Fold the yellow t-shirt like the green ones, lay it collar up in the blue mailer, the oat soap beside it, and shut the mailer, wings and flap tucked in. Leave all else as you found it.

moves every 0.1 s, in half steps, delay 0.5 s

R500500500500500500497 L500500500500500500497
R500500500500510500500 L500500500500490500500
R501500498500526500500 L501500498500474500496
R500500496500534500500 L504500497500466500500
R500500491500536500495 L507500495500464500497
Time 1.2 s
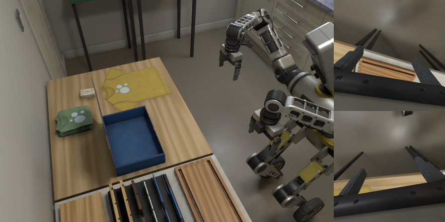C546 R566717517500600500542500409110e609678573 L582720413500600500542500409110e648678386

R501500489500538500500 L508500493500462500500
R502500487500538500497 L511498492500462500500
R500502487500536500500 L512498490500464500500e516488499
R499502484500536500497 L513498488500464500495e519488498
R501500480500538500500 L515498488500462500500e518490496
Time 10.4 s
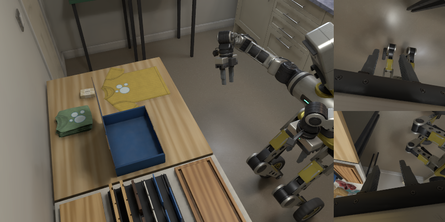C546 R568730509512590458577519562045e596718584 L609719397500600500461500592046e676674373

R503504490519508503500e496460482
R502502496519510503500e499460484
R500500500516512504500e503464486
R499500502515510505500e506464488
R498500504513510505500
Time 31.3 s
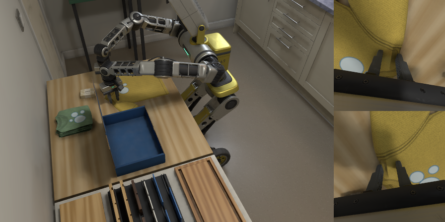C546 R408766561500600500599500511029e448701620 L421766523500600500416500446030e489697502

hold
hold
R500504500500500500494 L498504499498500499494
hold
hold
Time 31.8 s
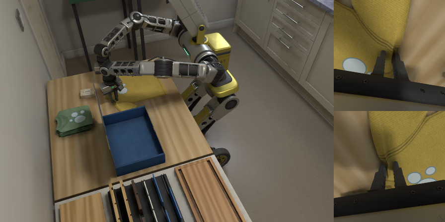C546 R408766561500600500599500511017e448701620 L421766523500600501416500446018e489697501

L501504498
R500504500500500500496 L501504498500500500496
hold
hold
hold
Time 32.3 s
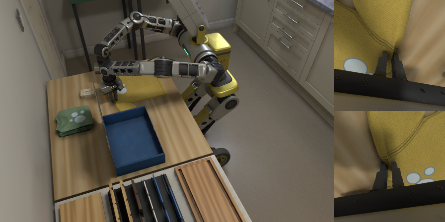C546 R408766561500600500599500511012e448701620 L421766523500600500416500446012e489698502

R497504501500500500495 L499504497500500500495
hold
hold
hold
hold
hold
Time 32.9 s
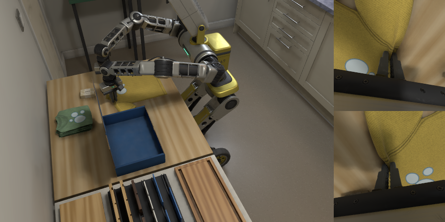C546 R408766561500600500599500511004e448701620 L421766523500600500416500446003e489697502

R502498501501498503500 L501498498498502504500
R504488502499496506500 L503488499497504505500
R505474503498496508500 L507474499497504505500
R509462505498496508500 L511462501496504507500
R512452504499496506500 L513452502496504507500
R513446502497496505500 L513446502497502505500
R513442502496496507500e517460515 L512444504497502505500
R512442504498496508500 L512442504496504507500
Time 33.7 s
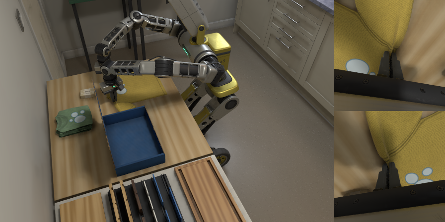C546 R408765561497600499599503512004e449698622 L422765523497600499415497448003e491695500

R508444502499496506500 L508442502498504508500
R504446502499496506500 L504446500499504506500
R500448500498496508500 L501450498496504507500
R497450501496496512500 L498450499495504511500
R496450500498496513500 L496450498495504511500
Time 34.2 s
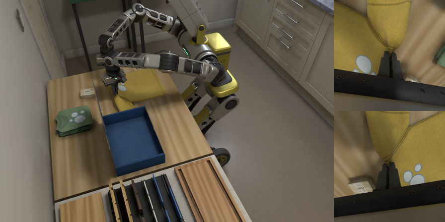C546 R411750562490599496598510516004e453689627 L425751524491600497414490451003e497685499

R495448497498496513500 L495448497495504511500
R495448497498496513500 L495448497494502512500
R494448499496498512500 L494448499494502512500
R494448499496496512500 L494448499495504511500
R494448499498496513500 L495448497495504511500
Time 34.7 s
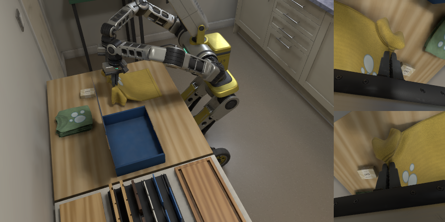C546 R412736562482598494596519519004e456682629 L425736524482598494413481455003e502679499

R495452497498496513500 L495450497495504511500
R495454497496496512500 L495452497495504511500
R492456498496496512500 L493458496495504511500
R492458498498498513500 L492460498495504513500
R492462498498498513500 L490462497495504511500e512484511
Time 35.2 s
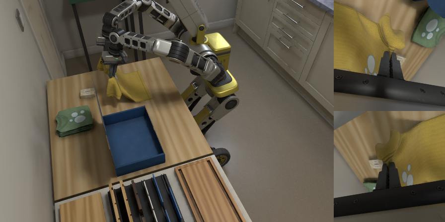C546 R410721562472595490593530522004e460677630 L424721523472595490414470459003e506674501

R488462496498496513500 L489462495495502511500e509486513
R484462496498496513500 L485462495495502511500
R483464494499498511500 L481464493495502511500
R481464493497498510500 L481464493495502509500
R479466494497498510500 L479464492495502509500
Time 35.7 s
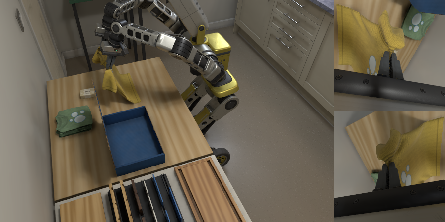C546 R409709561462591487588540523004e464674630 L422709522461591487416459463003e509670503

R477468493498498513500 L479468492495502511500
R479470494498496513500 L479472494493504510500
R480474495499496511500 L481474493493504510500
R482478495499498511500 L483478494495502511500
R488484494498498513500 L488484494495502511500
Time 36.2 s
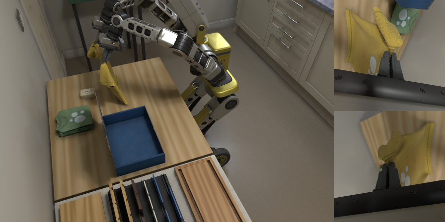C546 R404699559453587483583550525004e465673627 L418699521453587484420450467003e509669506

R493490496496498512500 L492488498495502509500
R496494500 L496494500497502505500
L498498499
hold
hold
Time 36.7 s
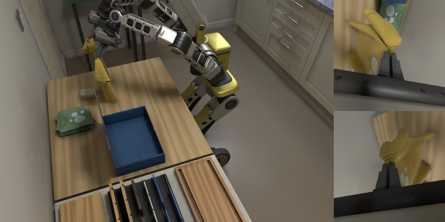C546 R399691557444581481576559526004e466672625 L412691519444581480424441473003e508669508

hold
hold
hold
hold
hold
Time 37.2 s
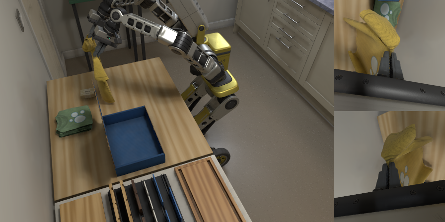C546 R398690557442579479575561526004e466672626 L412690519442579480425439474003e509669508

hold
hold
hold
hold
hold
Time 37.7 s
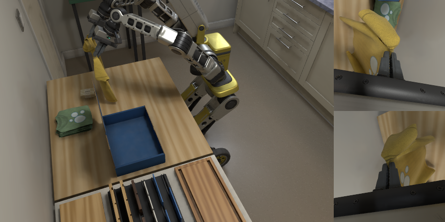C546 R398691557442579479575561526004e466672626 L412691519442579480425439474003e509669508

hold
hold
hold
hold
hold
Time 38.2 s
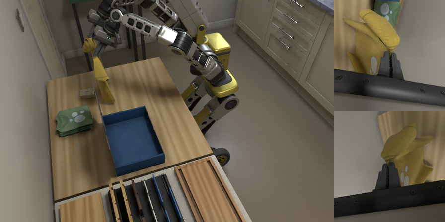C546 R398691557442579479575561526004e466672626 L412691519442579480425439474003e509669508

hold
hold
hold
hold
hold
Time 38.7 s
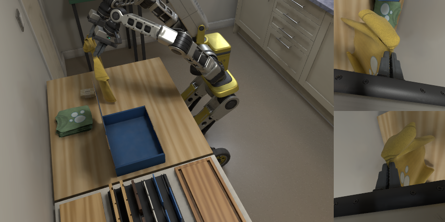C546 R398691557442579479575561526004e466672626 L412691519442579480425439474003e509669508

hold
hold
hold
R504504502502500501500 L504504500
R508510502 L509510500
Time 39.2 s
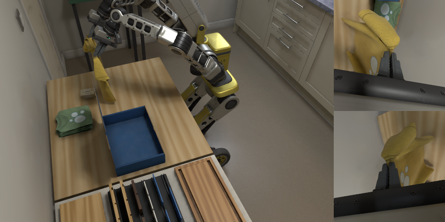C546 R398691557442579479575561526004e466672626 L412691519442579480425439474003e509669508

R512516504502498501500 L513516500
R516522504 L516522504497502501500
R520526505 L521526504
R522526505 L522526505
R524524505503498499500 L524524505499502497500
R525524508504496497500e508492520 L526524506500502496500
R529528510 L529526508500502496500
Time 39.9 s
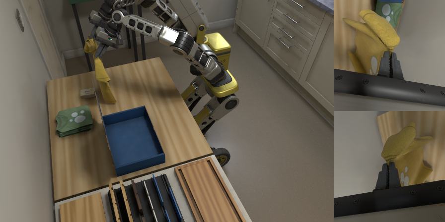C546 R400693558442579480574561527004e466671629 L414693519442579480425439474003e512668505

R532528512502498496500 L531528509498502495500
R534528513504498496500 L533530510498502495500
R536530514504498496500 L536530514500502496500
R537530512504498496500 L538528513501502494500
R536528514 L537528512501502494500
